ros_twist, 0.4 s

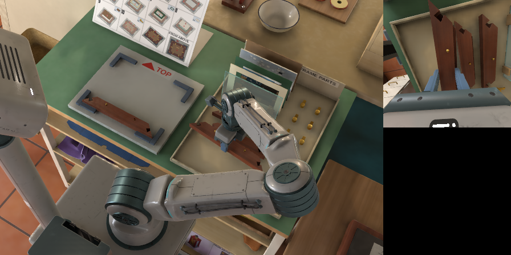R 419 -98 73, 0 0 -100, 99 -13 0, 35. Base. Camera -280 -302 1319, 47 23 -85, 49 -87 4

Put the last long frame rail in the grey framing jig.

twist: {linear: {x: 0.054, y: 0.160, z: 0.036}, angular: {x: 0.00, y: 0.03, z: -1.34}}
gripper: {position: 0.026}
cmd_vel: {linear: {x: 0.000, y: 0.000}, angular: {z: 0.000}}
